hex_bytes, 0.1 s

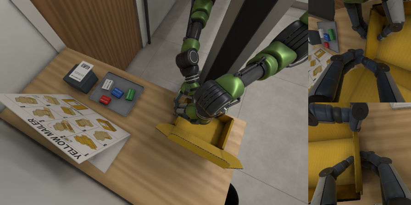R 95 642 243, -37 69 -62, -86 -1 51, 9, tips 0 -19 144, 12 7 146, -12 8 142. L 76 575 203, -50 81 29, 70 58 -41, 0, tips 0 -2 141, 12 1 143, -12 1 143. Base. Camera 670, -4 91 41, 100 5 0

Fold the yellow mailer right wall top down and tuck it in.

800800800800800800FFF80080080080080080080080080080082F7FE8007EF7E9FF4800800800800800800800800800800800800
